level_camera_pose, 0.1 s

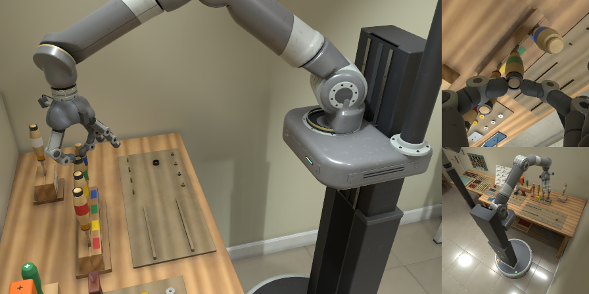R -370 614 913, 0 100 -1, 56 1 83, 15, tips 0 -22 158, 30 104 172, 0 16 160, -30 107 171. Base. Camera 1721, 1 54 84, 100 -1 0
R408654478500600499556501583015t500500500i500500500m500500500r500500500 B500500500

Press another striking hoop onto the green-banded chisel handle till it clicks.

R408654478500600499556501583000t500525483i500495503m500465474r500496502
